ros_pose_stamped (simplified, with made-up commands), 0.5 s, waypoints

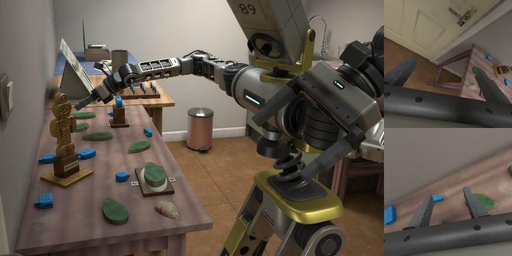R 522 -536 117, 81 -18 -55, -27 -96 -8, 56. L 278 411 316, 72 -14 -68, 14 -93 34, 110. Base. Camera 569 849 514, -31 -89 -33, -95 31 4
right_pose: {position: {x: 0.5224, y: -0.5355, z: 0.1168}, orientation: {x: 0.870, y: -0.140, z: 0.471, w: 0.030}}
right_gripper: {position: 0.0562}
left_pose: {position: {x: 0.2782, y: 0.4113, z: 0.3158}, orientation: {x: 0.907, y: 0.133, z: 0.378, w: 0.132}}
left_gripper: {position: 0.1100}
base: {forward: 0.0000, left: 0.0000, turn_left: 0.000}

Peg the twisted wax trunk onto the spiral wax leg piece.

right_pose: {position: {x: 0.6182, y: -0.3834, z: 0.0607}, orientation: {x: 0.962, y: -0.076, z: 0.262, w: 0.002}}
left_pose: {position: {x: 0.2782, y: 0.4113, z: 0.3156}, orientation: {x: 0.907, y: 0.133, z: 0.377, w: 0.132}}
